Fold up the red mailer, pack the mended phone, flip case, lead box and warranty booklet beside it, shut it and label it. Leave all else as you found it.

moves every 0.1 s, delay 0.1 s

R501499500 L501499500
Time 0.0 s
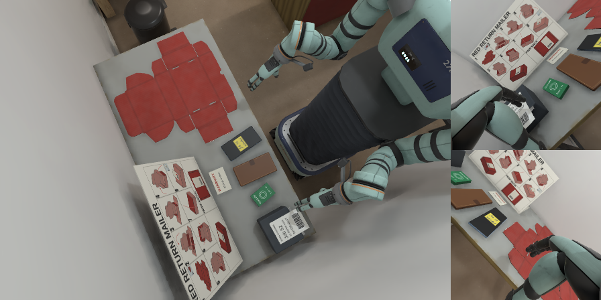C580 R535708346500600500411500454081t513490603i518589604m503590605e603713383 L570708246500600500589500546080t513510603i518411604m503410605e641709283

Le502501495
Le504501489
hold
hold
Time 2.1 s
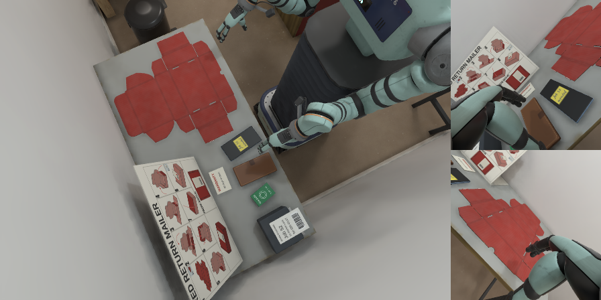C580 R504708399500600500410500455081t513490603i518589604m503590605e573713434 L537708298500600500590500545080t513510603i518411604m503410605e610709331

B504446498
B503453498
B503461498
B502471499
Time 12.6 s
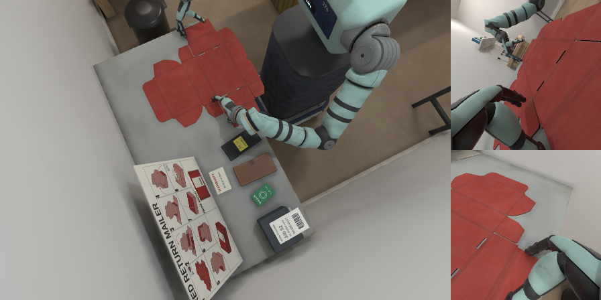C580 R470734417550583478417539460081t513489603i517585605m505588606e512726480 L499737331467594502554520418080t513511603i518411604m503410605e591724300

Rm494497501
R501503501t500502501i500501500m495496501 L501502501t505496502m500502500
R492500497499504492500t500507501i500495500m498493500 L502492508499500502500t500494502i500503501m500505500
R481496491496508487500t500511501i500490500m499489500 L502479519497501504500t499495502
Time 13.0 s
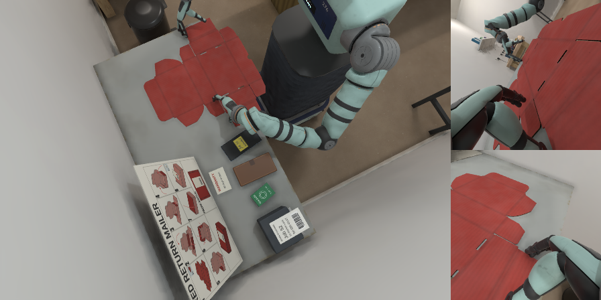C580 R469733416552582478418541460081t513490603i517585606m504586606e510725480 L499737331468595502554520418080t515511603i518411604m503411605e591724300

R477495488494511483500t499512501i500490500m500489500e482489483 L507480534493501506500t497496501m500505500e495504507
R479495488492513481500i500491499m500489499e486491482 L514492548489501508500t498496501i500504501m501500500e499514518
R482496489491514481500t500506499i500496500m500495500e488493484 L519500556487501510500t499487502i500509502m500503500e500520525
R482497489491515481500t500504499i500496500m500495500e490494485 L522504560487502510500t499498500i500503500e499522531
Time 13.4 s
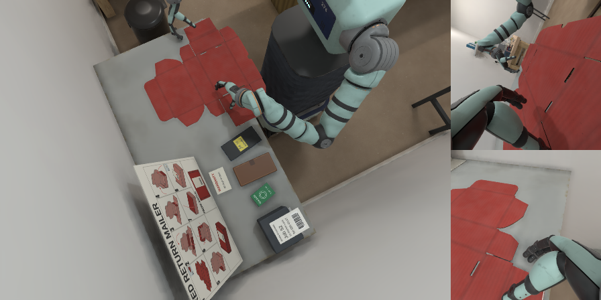C580 R460732411567563460426558468056t513503606i517572605m503572605e504720474 L502732348458590489551514415076t513504605i518416606m504416605e589729306

R482498489491515480500t500504499i500499500m500499500e491494484 L522505560487502510500t500493501i500504501m500504500e497523537
R482498488491515480500t500504500i500493499m500496499 L520505560486501510500t500506499i500496499m500501500e497521542
R482498488491515481500t500499500i500499500m500499500 L521506560486501510500t500498500i500501500m500502500e497519545
R483498488491515481500t500503500i500499500m500499500 L521505558487502509500t500486501i499509501m500506500e498516544
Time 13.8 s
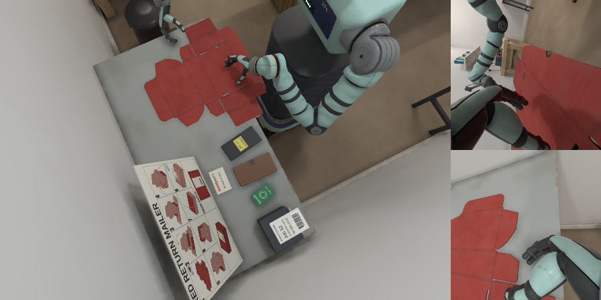C580 R451731405571535438440575474048t513508605i517568605m503568605e500718467 L511734374445579472548503412069t513501606i518419606m504419605e589738324

R490498491494510487500t501512499i500493500m500497500 L514503539491501506500t501474500i499517501m500509500
Rt500499500i501500500m500499500 L506500514t500507499i500496499m500498500
R501498499500502500500t500499500i500501500 Lt500515498i501491498m500494500
R501498499m500501500
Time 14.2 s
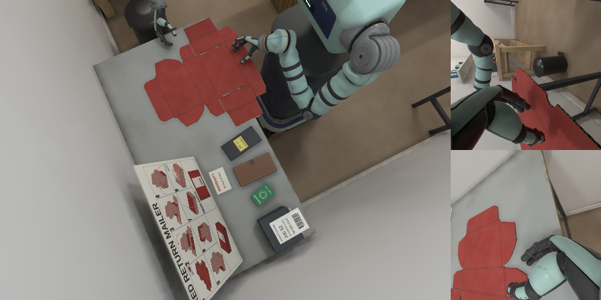C580 R447730402567519429449582474042t513512605i518566605m503567605e499717465 L515735387439571465547497412054t513491607i517425607m504423606e588741333

Rm500501500 Li500496499
Ri500501500
hold
L500499499
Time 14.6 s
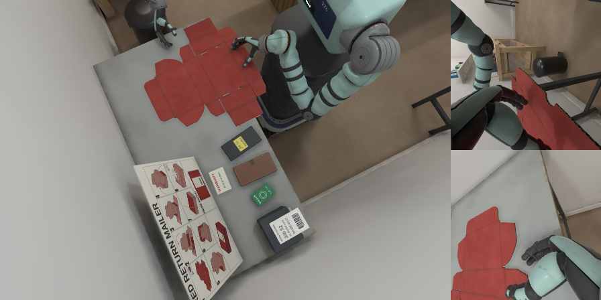C580 R447730402567520428449582475045t513510605i517568605m503568605e499717465 L515735387439571465547497412071t513503605i518418605m504418605e588741333

hold
hold
R500499497500499500500 L501505500
R499499495500498500500 L501512500500499501500
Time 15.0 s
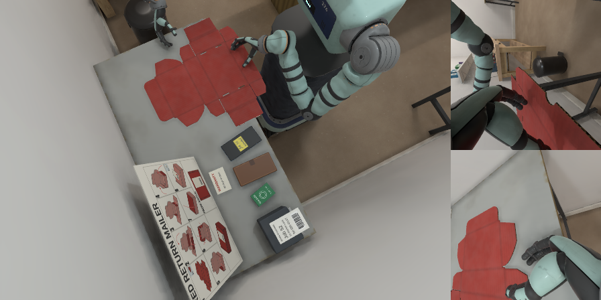C580 R447730401567519429449582474045t513510605i517568605m503568605e499717465 L515737387439571465548497412072t513503605i518418605m504418605e588741332

R500498496500498500500 L501514500
R502498495 L500513500500499500500
R510498482 L500507500i501500500
R518498467
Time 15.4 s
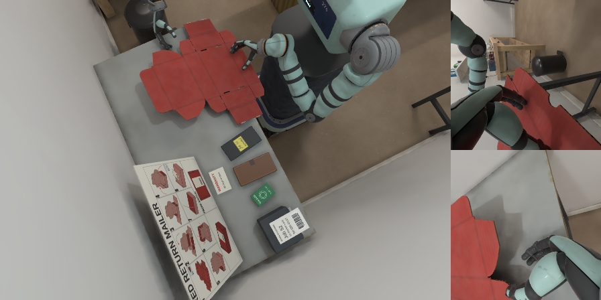C580 R448730397568519430450582473045t513510605i517568605m503568605e499717462 L515742387439571464549497413072t513503605i517418605m504418605e591741331

R522498460
R522498461e508510479 L499498498
R514498476 L484490493
L468482489
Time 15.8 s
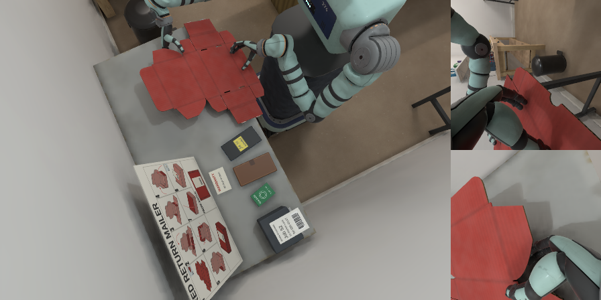C580 R456730383568520430449582474045t513510605i517568605m503568605e502721455 L512740385439571464549497413072t513503605i518418605m504418605e588740330

L462483489
L463489491499500502500
L468496492498500504500
L474502493498500504500
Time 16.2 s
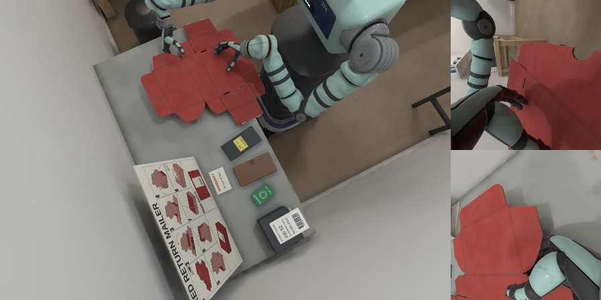C580 R456730383568519429450582474045t513510605i517568605m503568605e502721455 L495736381438569463549497413072t513503605i518418605m504418605e576735329

L485506495499500503500
L495509497
L499511498
R502497500499500501500i500498500 L499512499
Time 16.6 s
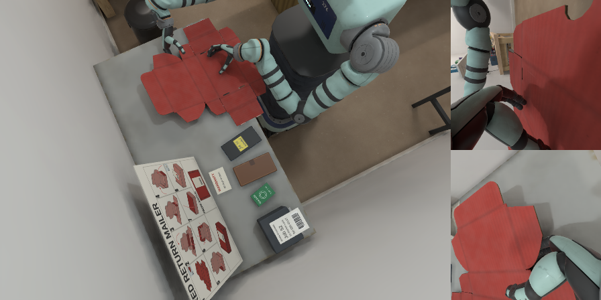C580 R456730383568519430450582474047t513510605i517571605m503568605e502721455 L491738380436567463548499413072t513503605i515417605m504418605e576734327

R508491503496500507500i501496500 L499510499i503502501
R515484507493500514500 Li505502501
R519484509492500517500i500495500 Li506502501
R520486510491500517500i499494500 Li507503501
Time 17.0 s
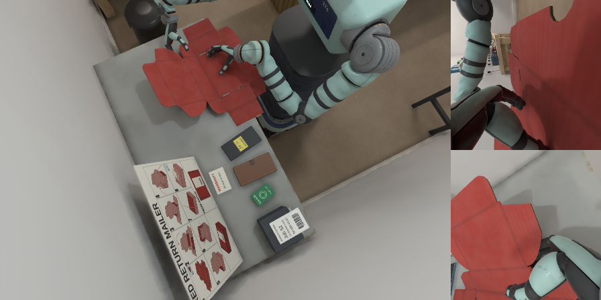C580 R462725386563526427433567466048t513510605i519571605m504570605e508727460 L491739380435567464548500412072t512503605i513418605m503418605e576734326

R519488510491499517500e526520506 Li508503501
R519491510491499517500i499493500m500497500e527520502
R520493510491499516500t500501500e529519502 Lt501500499i509503501
R519495509492500515500m500496500
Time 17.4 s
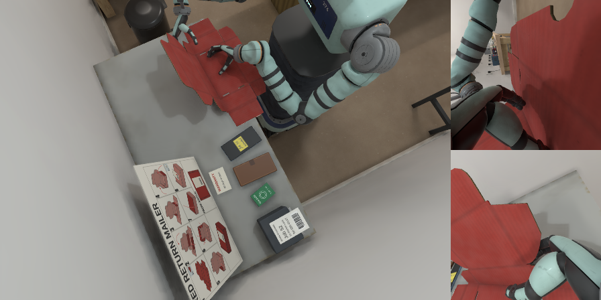C580 R469721389557531424421546459046t513510605i518568606m504570605e520735462 L491739380435567464548500412072t512503605i514417605m503418605e576734326

R512498506495500509500 Li510504501
Rm500496500
Li510504502
Lt500500501i511505502
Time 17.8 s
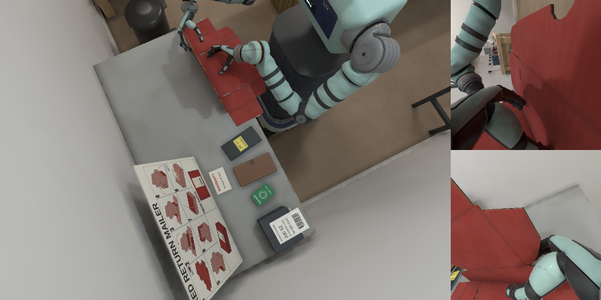C580 R472721391554532422417537458044t513511605i518566606m504568606e524738462 L491739380435567464548501412072t513503604i514418605m503418605e577734326

R502499501499499501500i500499500 Li510505502
R509500505496499507500m499497499 L500508499i510505501
R517501508493500513500i500500499 Li510505501
R521502510492500516500e535514505
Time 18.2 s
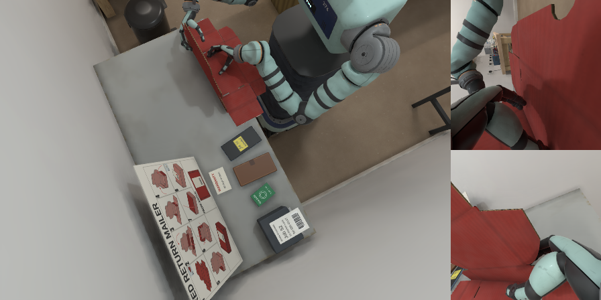C580 R475721392551533420414525456044t513511605i518566605m503569605e531741462 L491739380435567465548501413073t512503605i515418605m503418605e577734326

R521505511491500517500i499501500e535511514 Li511505501
R520508510491500517500i500502501m500496500e535508518 Li511506501
R520511510491499517500e535505519
R520513510491499517500m500495500e535503518 Li512506501
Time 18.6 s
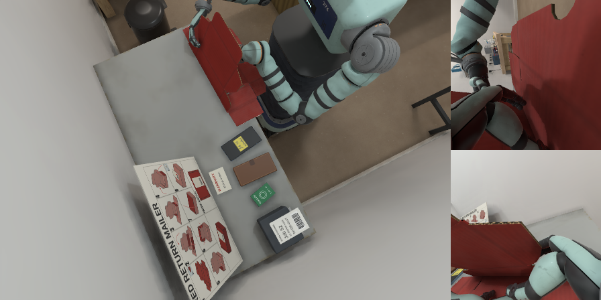C580 R484725397541534415411492454045t513511605i518568606m503570605e546745469 L491739380435567464549501413072t512503605i515418605m503418605e577734326

R518513509492500515500m500494499e532502516 Li512506501
R511508506495500509500e519500510
Li513507501
Rm500491499
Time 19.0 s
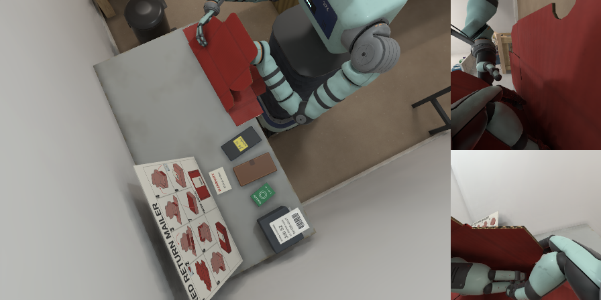C580 R488728399536533413413479456047t513511605i518568606m503572606e555745473 L491739380434567464549502413073t513503605i516418605m504418605e577734327

Rm500490499
Rm500489498 Li513508501
Rm500488498
Rm500487498
Li513509502
Rm500486498
Rm500486497
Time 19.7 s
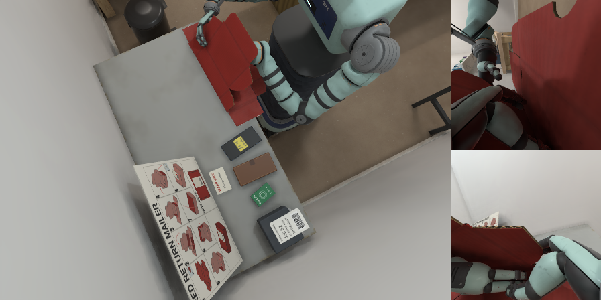C580 R488728399537533413413479455046t513511605i518568606m503572606e555745473 L491738380434566464549502413072t513503605i517418605m504418605e577734327

Rm501485497 Li514509501
hold
Rm500485497
Rm500484496
hold
Rm500484496
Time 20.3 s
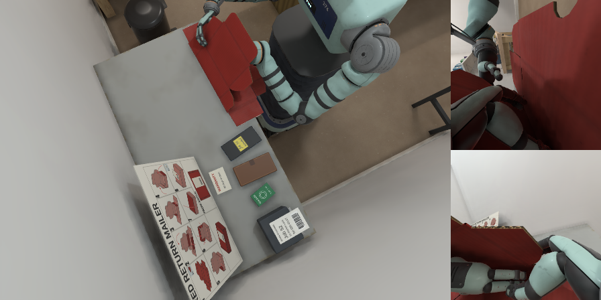C580 R487728399537533413413479455046t513511605i518568606m504570605e555745473 L491738380434566464549502413072t513503605i517418605m504418605e577734327

Rm500484496
Rm500483496 Li514509500
hold
hold
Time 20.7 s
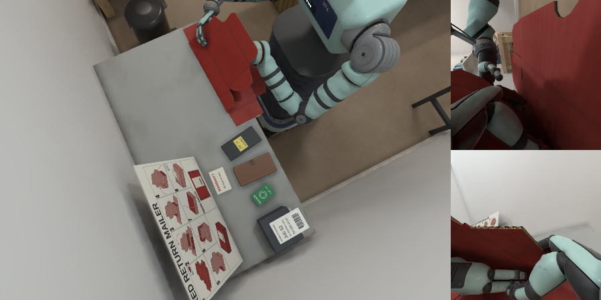C580 R488728399537533413413479455045t513511605i518568606m504568605e555745473 L491738380434566465549503413072t513503605i519418605m504418605e577734327

Li513510501
Rm500485496 Li512510501
R500499500501500498500t500497500i500503500m500488496
R487493495505499491500t500492500i500508500m500494498
R473486491509499484500t500487500i500513500m500502500 Li511511502
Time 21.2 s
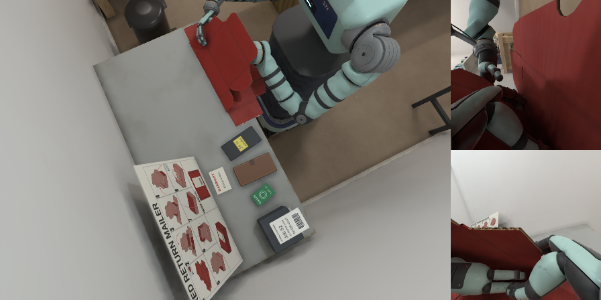C580 R487727398538533414413482455045t513510605i518569606m503565604e550744474 L491738380434566465549503413073t513503605i519417605m504418605e577734327

R463485494510500481500t500489500m500508501
R460489498510501482500m500511501e445480506
R461494506508501486500m500511500e457481505
R464499515506501490500m500510501e467482507 L500510497
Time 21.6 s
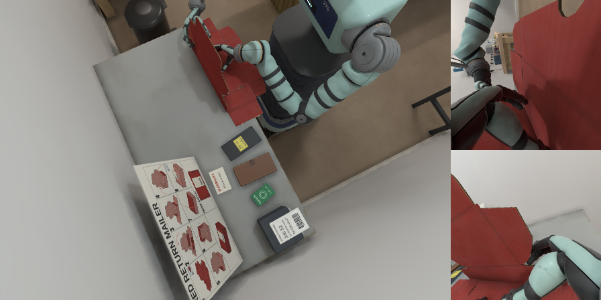C580 R470722397548534419412514454068t513497605i518581606m504574605e527736478 L491738381434567465549502413072t513503605i519419606m504418605e577734327

R466501522503501494500 L500502498i510510501
R470502525502500499500m500504500 L503495499
R485499524502496509500 L522493503498500494500
R502494521502492520500 L542494508500500492500i506507500
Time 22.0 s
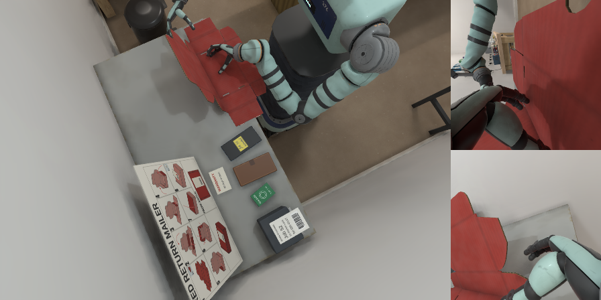C580 R457724406550535421413518453072t513497605i518581606m503581605e519730482 L492736380436568464549500413070t513503605i525423606m504418605e577735328

R511492519502490525500 L551495512501500493500i503502500e515508504
R511492519502489526500 L552498514501500494500i500498500e514506500
R509494519502489526500 L549501515502500494500i493492500e518509507
R508495518502489525500 L546502515503500493500i492492499
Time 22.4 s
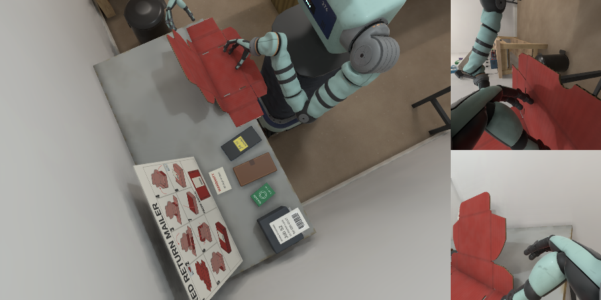C580 R461722416544555429420488441072t513497605i518581606m503582605e522731485 L513735386442574466549498413068t513503605i528426607m504418605e585739330

R510494515503487523500e502500502 L543503515503500493500i493494499
R511495510504486522500 L538506513502500494500i494497499
R511496501505483520500 L524514508
R512497493507481517500 L510521503499500501500e516502491
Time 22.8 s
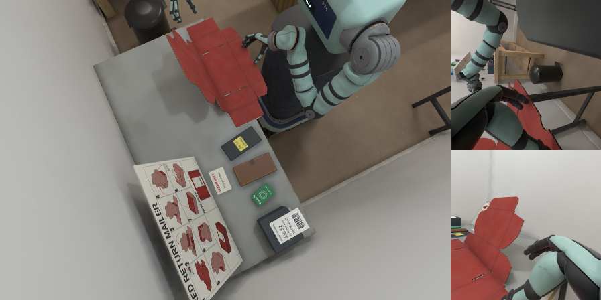C580 R464720422534572440442466426072t513497605i518581606m503582605e522730487 L530738392449580469548497412072t513503605i519419606m504418605e594743334

R512498488509480515500 L502524499498500503500e514499486
R513498485510479514500 L500523499498500504500e509498484
R514498484509478514500 L496517497498500504500
R514498484509479514500 L492509495498500504500
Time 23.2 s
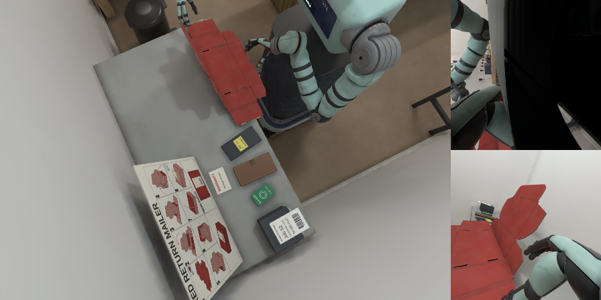C580 R470721416530588464482468407072t513497605i518581606m503582605e514725485 L529749391445576466549496413072t513503605i517418605m504418605e598742329

R514498484509479515500 L494502496
R514498484510479515500e482489488
R515499484510479514500
R515500484510478514500m500503501 L500500499
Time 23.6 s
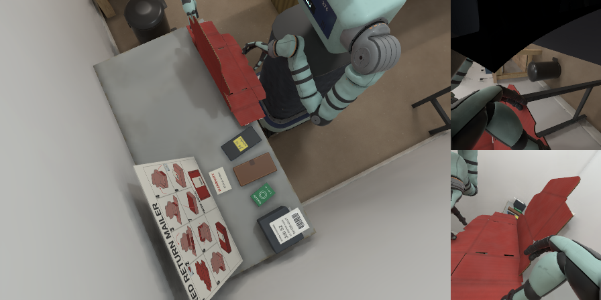C580 R476721410517597486519483403071t513497605i518581606m503581605e506719481 L528750391443575465549497413072t513503605i517418605m503419605e597742327

R515499484509478515500m500501500
R514498486508481514500
R509498492505489508500
R504498497502496502500
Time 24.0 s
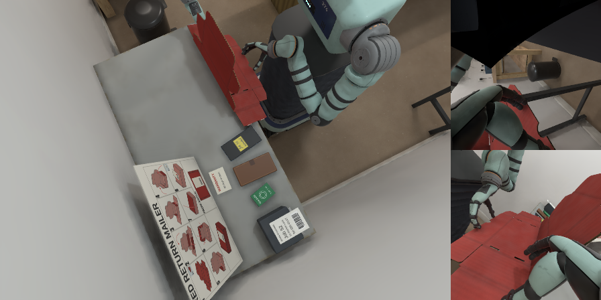C580 R480721405501600499545499410072t513497605i518581606m503582605e500714477 L527750390443575465549497413072t513503605i517418605m504418605e597742327

hold
hold
hold
R501499500
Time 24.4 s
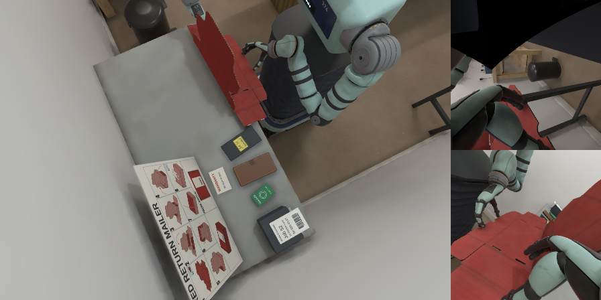C580 R480721405501600500546500411072t513497605i518581606m503582605e499714477 L527750390443575465549497413072t513503605i517418605m504418605e597742327

hold
R500499499
hold
hold
hold
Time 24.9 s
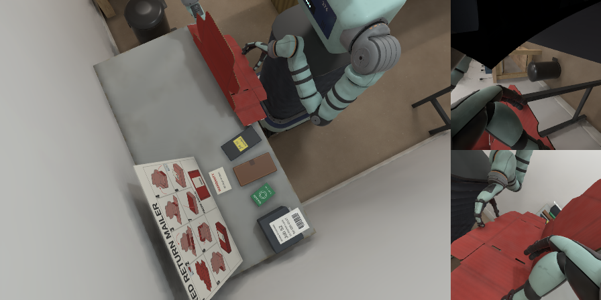C580 R480721405501600500546500411072t513497605i518581606m503582605e499714476 L527750390443575465549497413072t513503605i517418605m504418605e597742327

R507508483t500494499i500507499m500506500e504512482
R513517466t500488496i500512496m500512498e507520468
R515520459499500500500t500484494i500515493m500516495e509520464
R514519459t497487494i500513493m500513494e510518465
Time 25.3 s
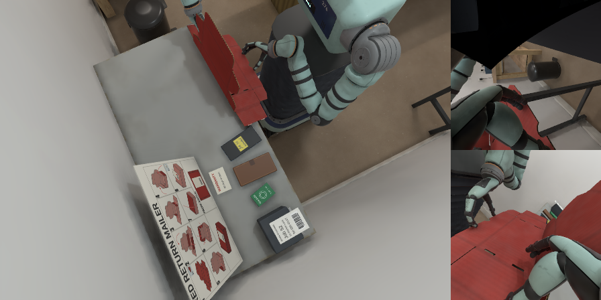C580 R484728393501600500546499411081t513487602i518591603m503593603e502720466 L527750390443575465549497413072t513503605i517418605m504418605e597742327

R513518464i500511493e511515468
R511518471i500508495e513513473
R508516480t500499499i500505496 Li501500500
R505515489m499501500
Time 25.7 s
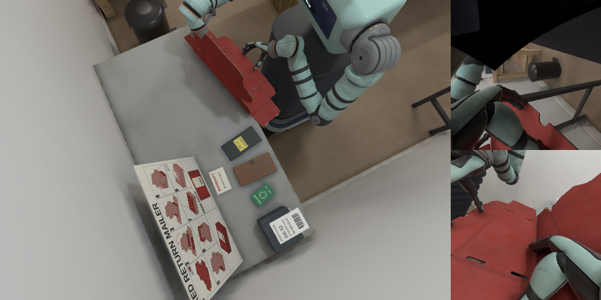C580 R488735380501600499546498411081t510479598i518599600m504600598e507726455 L528749391443575466549497413072t512503605i517418605m504418605e597741327

R502516495m499501500
R500518498 Lt502499500
R500519499t502500500 Lt505498500
R501517499 Lt508496501
